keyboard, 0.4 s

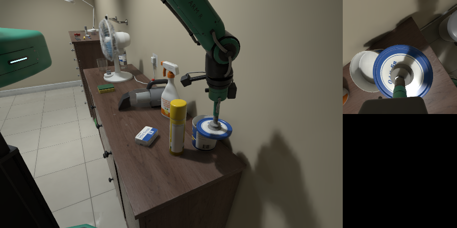R 151 355 505, 12 98 18, -4 18 -98, 0. Camera 497, 1 52 86, 100 -2 0

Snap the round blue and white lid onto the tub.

> a3 r16 w73 e11
